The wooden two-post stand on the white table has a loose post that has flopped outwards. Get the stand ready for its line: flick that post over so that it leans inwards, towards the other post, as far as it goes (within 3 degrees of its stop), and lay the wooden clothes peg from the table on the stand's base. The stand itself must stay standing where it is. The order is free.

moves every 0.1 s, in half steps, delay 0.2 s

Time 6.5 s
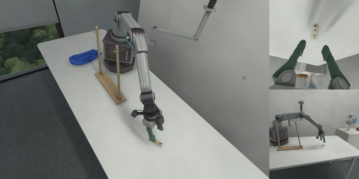C549 R543658318534591478558498582051

hold
hold
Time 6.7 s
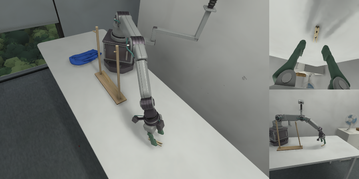C549 R545664317536590477556499583051

hold
R494508506502502504500
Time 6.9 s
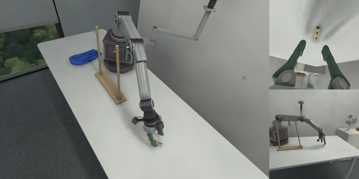C549 R545665317537590476555499583051

R489518510505502508500
R490534512505500508500
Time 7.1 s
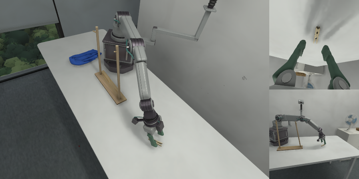C549 R544665317536590476556500583051

R491544511503500507500
R494538506502500504500
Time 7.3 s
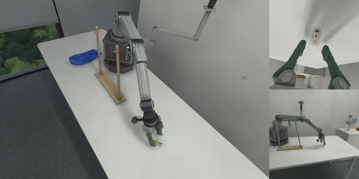C549 R543667318533592478556500583051

R498526503
R500514500
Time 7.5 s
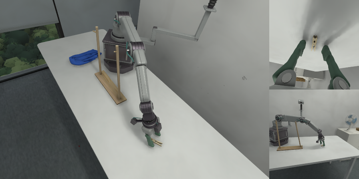C549 R542672319531593479556500583051

hold
R500504500500500500460
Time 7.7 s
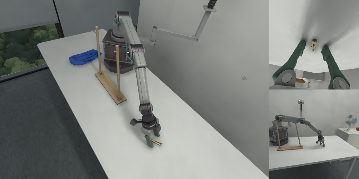C549 R542674319531593479556500583050

R500504500500500500460
R502504501500500500460
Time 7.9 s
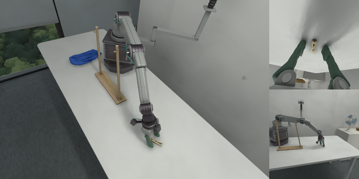C549 R542674319531593479556500583050

R503504502501498498465
hold
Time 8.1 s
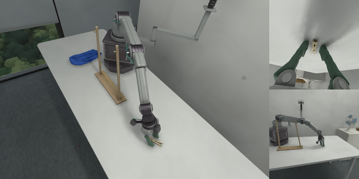C549 R542674319531593479556500583025

R500500500500500500500
R500492500
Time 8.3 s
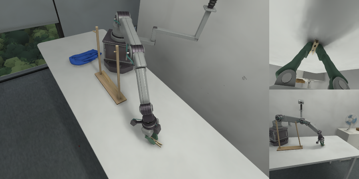C549 R542675319531593479556500583012

R500474500
R500462500
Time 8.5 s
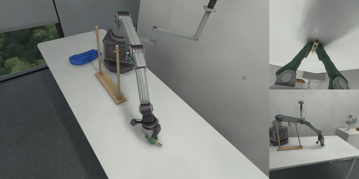C549 R542675319531593479556500583012

R500458500
R500468500
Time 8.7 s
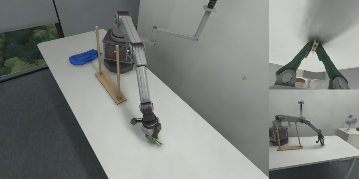C549 R542671319531593479556500583012

R500484500
hold
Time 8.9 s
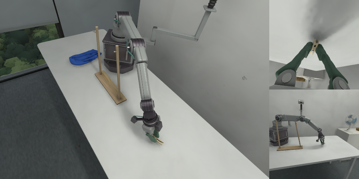C549 R542667319531593479556500583012

hold
R488498504498500506500
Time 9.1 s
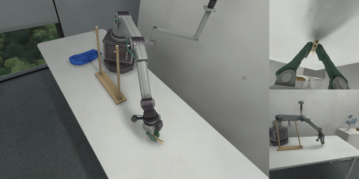C549 R542666319531593479556500583012

R472496510497500512500
R445492522496500521500
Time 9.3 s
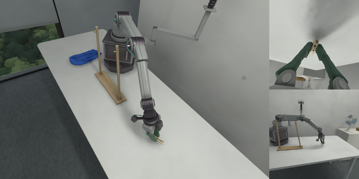C549 R542666319531593479556500583012

R421490530494502527500
R405486536494500527500
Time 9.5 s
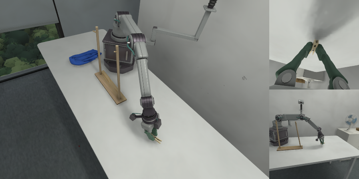C549 R538665321525594477556505583012

R398484539496500524500
R397486538499500521500
